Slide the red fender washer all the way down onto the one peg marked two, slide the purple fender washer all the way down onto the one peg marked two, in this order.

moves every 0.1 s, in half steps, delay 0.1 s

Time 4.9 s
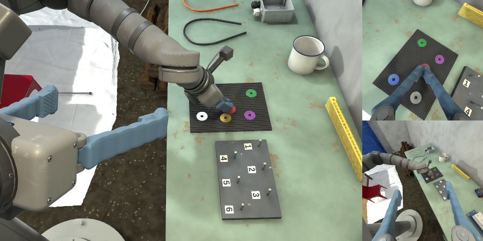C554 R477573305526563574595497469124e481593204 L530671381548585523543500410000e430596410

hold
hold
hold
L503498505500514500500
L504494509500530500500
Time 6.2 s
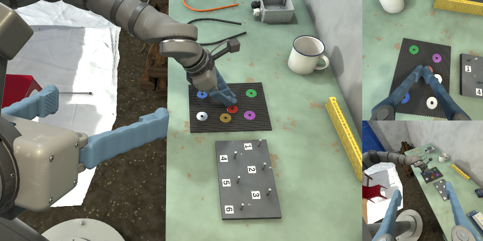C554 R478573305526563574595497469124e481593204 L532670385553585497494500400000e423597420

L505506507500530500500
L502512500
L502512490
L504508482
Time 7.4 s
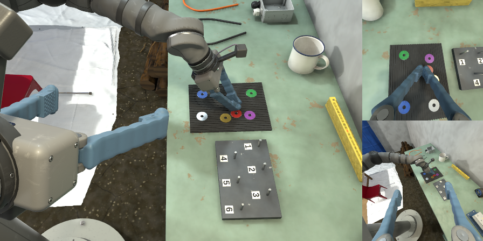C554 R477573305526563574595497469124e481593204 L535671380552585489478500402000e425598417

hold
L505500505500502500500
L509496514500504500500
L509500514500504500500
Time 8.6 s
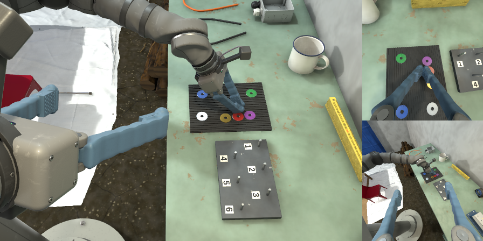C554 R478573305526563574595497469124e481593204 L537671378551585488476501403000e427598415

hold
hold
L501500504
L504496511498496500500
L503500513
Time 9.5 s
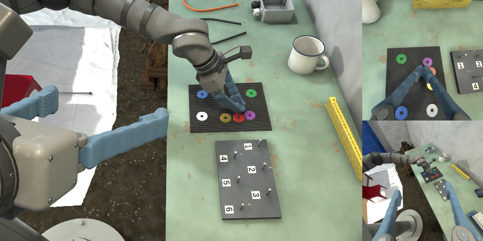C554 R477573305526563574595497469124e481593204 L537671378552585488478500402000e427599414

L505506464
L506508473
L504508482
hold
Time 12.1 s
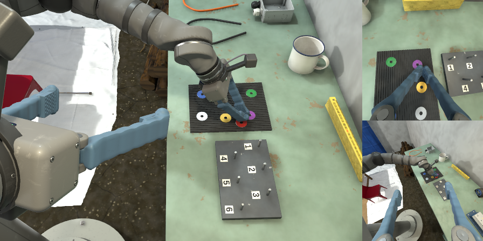C554 R478573305526563574595497469124e481593204 L538669371552585488476500403000e429597413

hold
hold
hold
hold
L501508506
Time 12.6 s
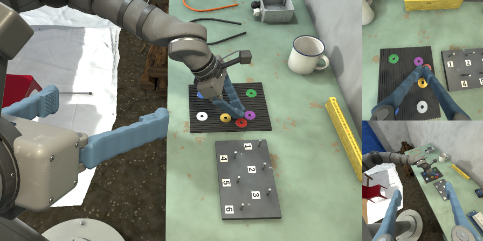C554 R478573305526563574595497469124e481593204 L536668372552585487476500403000e428597414

L502514513500502500500
L500520510
L501520504500502500500
L504514491
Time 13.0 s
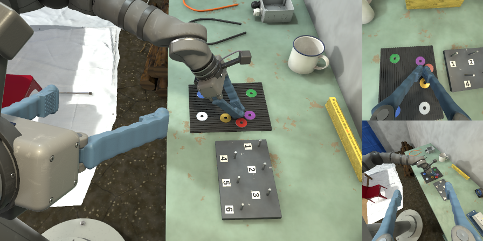C554 R478573305526563574595497469124e481593204 L536671373552585487476500403000e427599414

L510506482
L514506472
L517506467
L513508474
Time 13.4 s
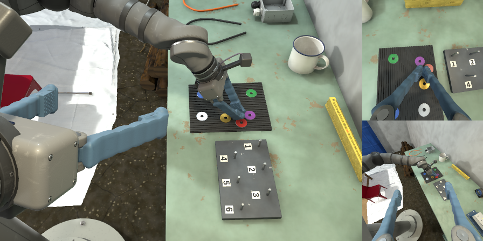C554 R477573305526563574595497469124e481593204 L537671372551585487475500403000e428599413

hold
hold
L501508494
hold
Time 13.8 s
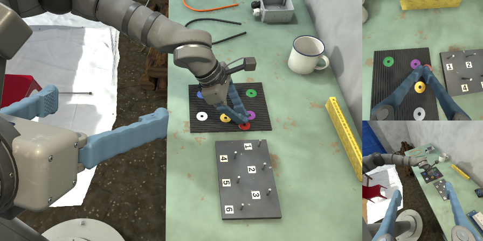C554 R477573305526563574595497469124e481593204 L538671369552585487475500403000e430599410

hold
L500500502500498500500
L498496510500496500500
L498500510
L500506508
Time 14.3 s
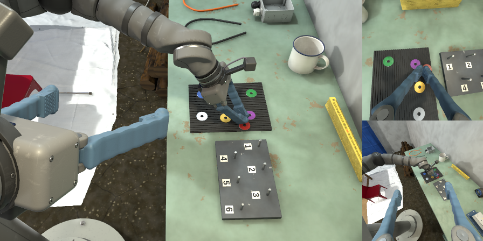C554 R478573305526563574595497469124e481593204 L538671369552585487476500403000e430599410

L505508495
L509508487
L514508480
L517508475
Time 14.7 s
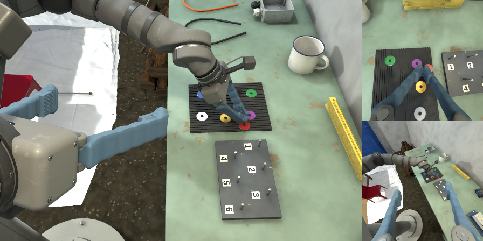C554 R477573305526563574595497470124e481593204 L538671370552585488477500403000e430599410

L517508475
L517508475
hold
L507508487
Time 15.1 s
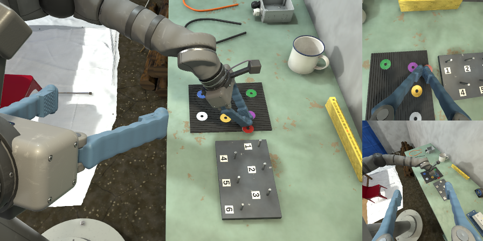C554 R477573305526563574595497469124e481593204 L541671367552585488477500403000e432599406

hold
hold
hold
L500494498
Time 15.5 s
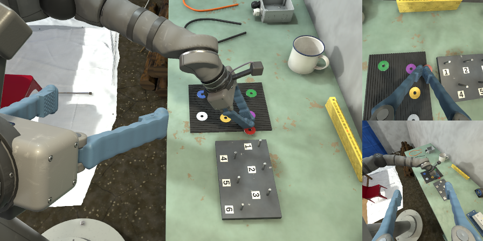C554 R477573305526563574595497469124e481593204 L542671366552585488477501403000e433599405

L502484498500498500510
L515482495507486504500
L528484491517472506500
L538492485523464507500
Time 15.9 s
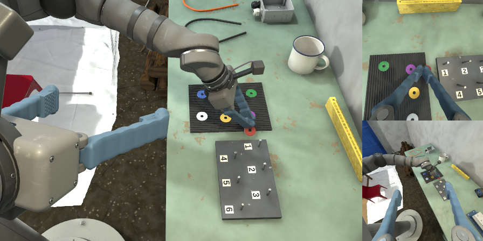C554 R478573305526563574595497469124e481593204 L542670365552585490479501402000e433598404

L538494485525460505500
L526498491525462505500
L513500497522466504500
L506500501516478503500
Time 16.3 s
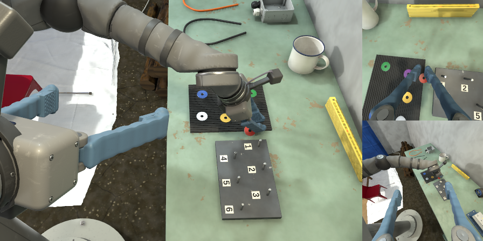C554 R478573305526563574595497469124e481593204 L548669363548587512500514401010e441594386

hold
hold
hold
L498500500500498500500
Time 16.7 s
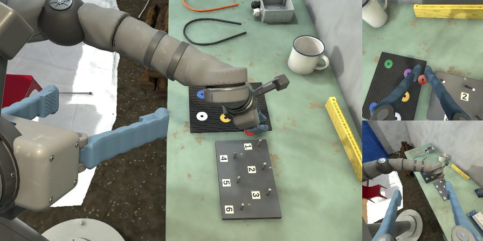C554 R478573305526563574595497469124e481593204 L549669363545587522509520402010e443594377

hold
hold
hold
L502502498
L505504495
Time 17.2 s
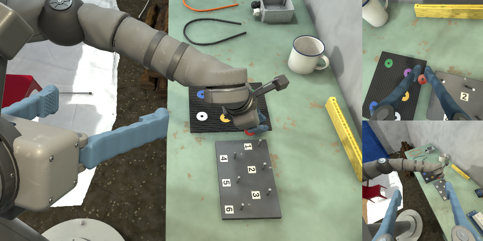C554 R478573305526563574595497469124e481593204 L549669363545587522510520403010e443594377

L503510495
L503516496
L500518500
L500516500
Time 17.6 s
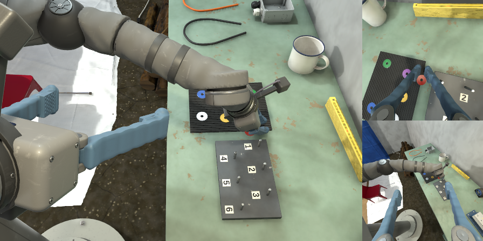C554 R478573305526563574595497469124e481593204 L549671363545587522510520403010e443595374

L496510499
L491506502
L485506501
L479506502
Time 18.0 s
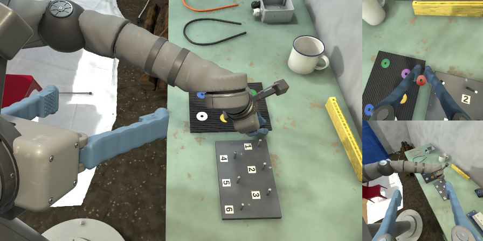C554 R478573305526563574595497469124e481593204 L549672362545586522509520403010e443595376

L482506500
hold
hold
hold
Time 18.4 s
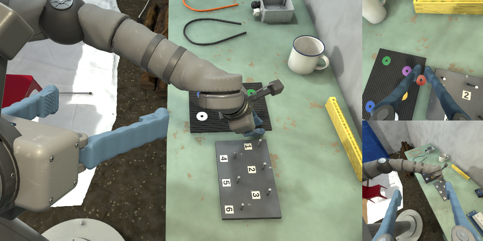C554 R478573305526563574595497469124e481593204 L547672362545586522509520403010e442595379

hold
hold
L487506502
L477506501
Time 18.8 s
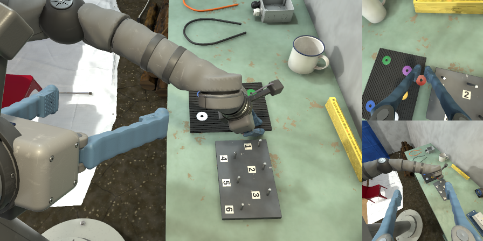C554 R478573305526563574595497469124e481593204 L546672362545586522509520403010e442595380

L465506501500498500500
L457506501
L451506500
L449506502
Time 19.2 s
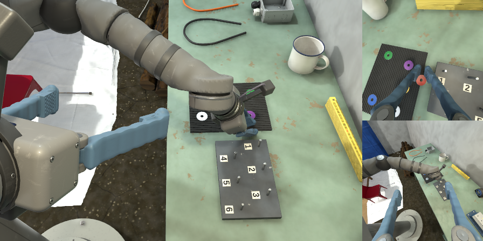C554 R478573305526562574595497469124e481593204 L541672362546586523510520403010e441593385

L449506502500500500500
L449504500
L447506501500500500500
L447506501
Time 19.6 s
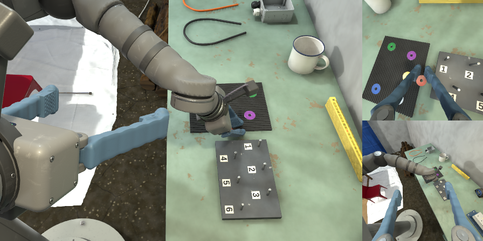C554 R478573305526562574595497470124e481593204 L532672362546586523510521403010e439590395

L449506500
L447506499500500500500
L447506499
L447506501500500500500
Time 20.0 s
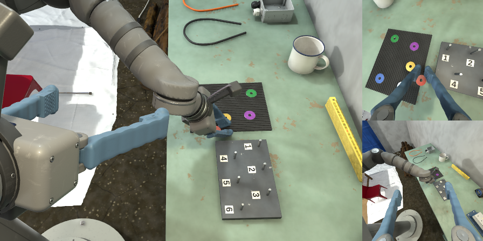C554 R478573305526562574595497470124e481593204 L524672362548585523510520403010e436588402

L449506502
L449506502
L453506503
L456506505
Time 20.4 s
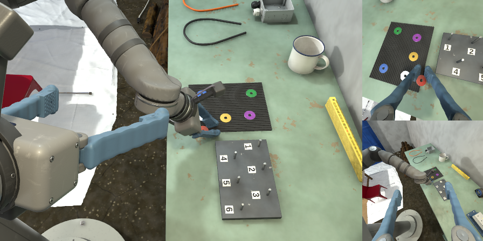C554 R478573305526562574595497469124e481593204 L517672362548584523510521403010e434587405

L464506507
L472506507
L481506504
hold
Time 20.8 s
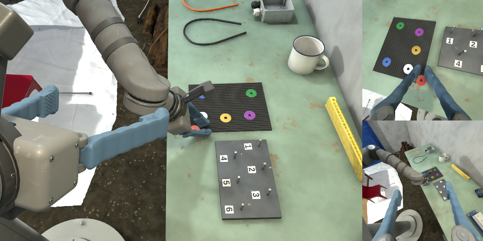C554 R478573305526563574595497469124e481593204 L512672363548585523510521403010e433585409

hold
hold
hold
L498492500
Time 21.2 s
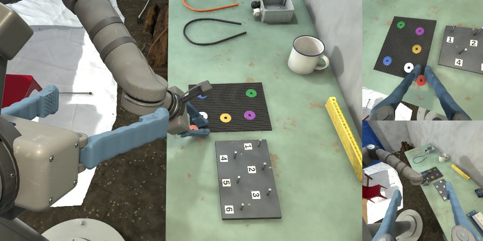C554 R478573305526563574595497469124e481593204 L512672363548585523510521403010e432585409

L500482500498498500528
L498480502495484497500
L493488503491470496500
L487496502489460496500e509492484
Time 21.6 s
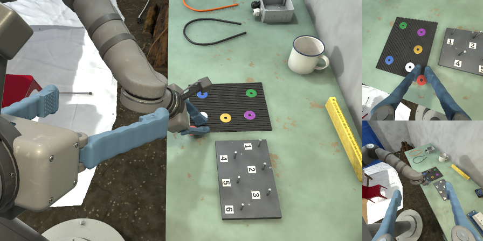C554 R478573305526563574595497469124e481593204 L511669364547585524518518403021e432584410

L487498502489456494500e513480476
L485498501489454494500e513482476
L485498503489452494500
L485500501487454495500e509498484
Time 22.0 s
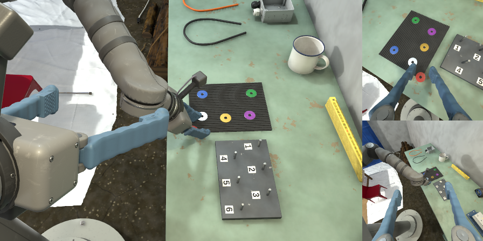C554 R478573305526563574595497469124e481593204 L509669364543585530543510410038e434582406

L487500503487454493500e510488482
L487498503487454493500e510488482
L487496502489456494500
L492498500493468496500
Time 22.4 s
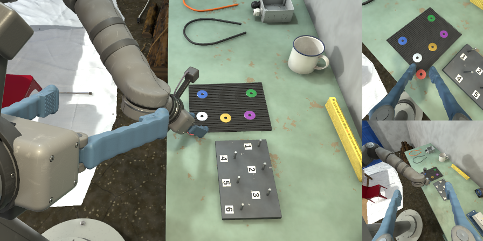C554 R478573305526563574595497469124e481593204 L506669364537586535566502425038e436581404

hold
L498502502
hold
hold
hold
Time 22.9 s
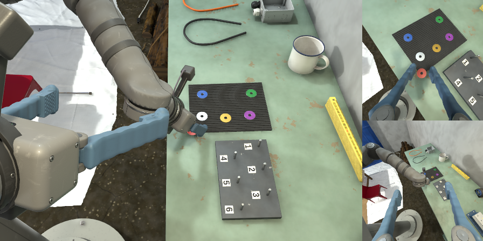C554 R478573305526563574595497469124e481593204 L506669364535586536571500430038e436581403

hold
L498508500500498500500
L498514500500496500500
L498520500
L500518500500496500500
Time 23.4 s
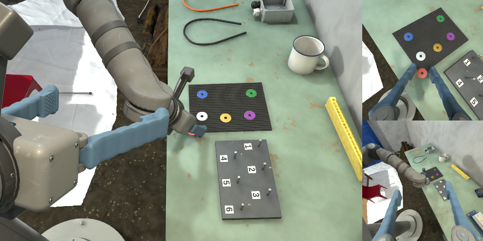C554 R478573305526563574595497469124e481593204 L505670365535586536572500431038e436582402

hold
L500506500500498500500
hold
L500504500500498500490
L500504500500498500490
L500504500500500500490
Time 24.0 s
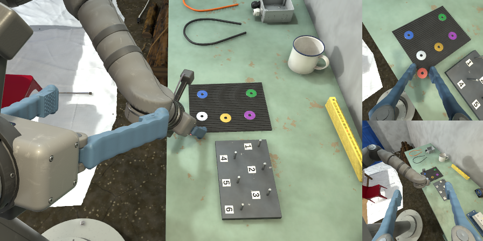C554 R478573305526563574595497469124e481593204 L505672365534586537574500432038e436583402

hold
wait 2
L500504500500500500493
hold
hold
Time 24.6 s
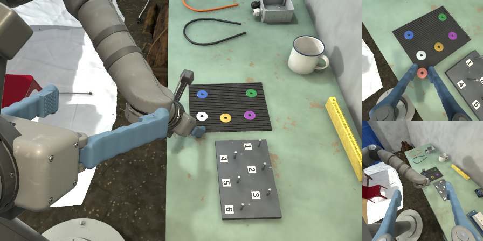C554 R478573305526563574595497469124e481593204 L505672364534586537574500432029e436583402

L500504500500500500504
hold
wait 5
L500486500
L502468498500502502500
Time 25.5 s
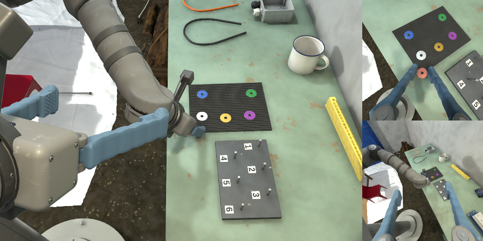C554 R478573305526563574595497469124e481593204 L505672364534586537574500432029e437583402

L509442494500510500500
L517428485500520500500
L531428476500530500500
L546436466500538502500
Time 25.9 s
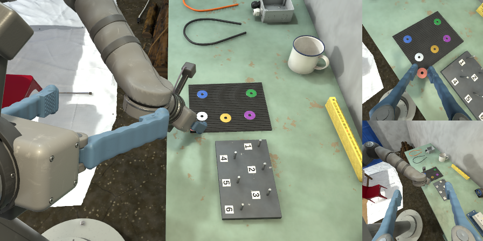C554 R478573305526563574595497469124e481593204 L507663363537586535568500427029e436576403

L558450457500542502500
L565462450498544500500
L570474445498544498500
L570484445498544498500
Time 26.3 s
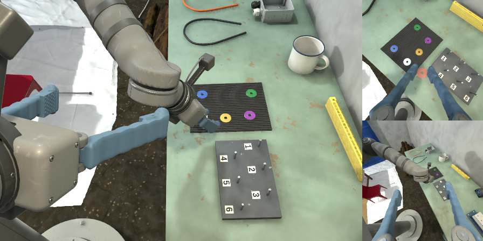C554 R478573305526563574595497469124e481593204 L515655357542587526552501414029e437574401

L572490445500544498500
L573496443500544498500
L573502443498542498500
L573506443498542498500
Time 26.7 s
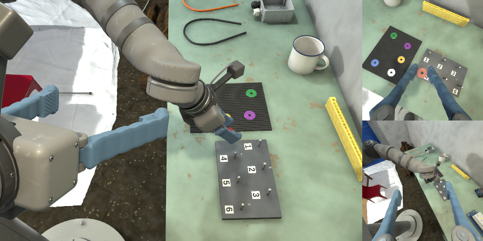C554 R478573305526563574595497469124e481593204 L528653347547587514528501404029e439576395

L575512442498538498500
L573522443500532498500
L563532452
L546538465
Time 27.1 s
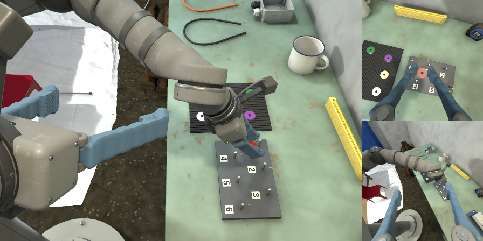C554 R478573305526563574595497469124e481593204 L540654337549587503506500400029e442582385

L527536479498502498500
L512530490
L503520496
L502512500
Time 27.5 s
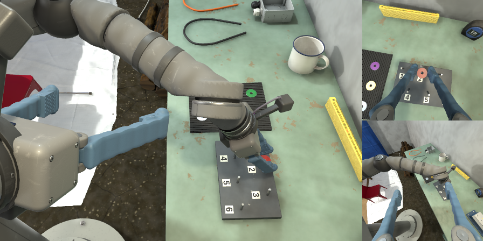C554 R478573305526563574595497469124e481593204 L546661332550587501502500400029e444589375

L500506500
L500504500
hold
hold
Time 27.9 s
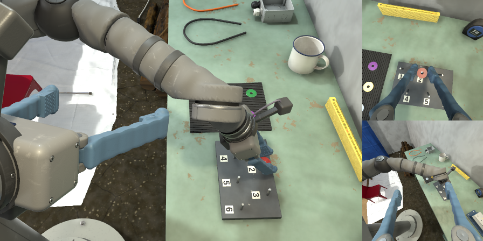C554 R478573305526563574595497469124e481593204 L546662332550586501502500400029e444589375

hold
L502502500
L506502501
hold
L504502501
L502504500
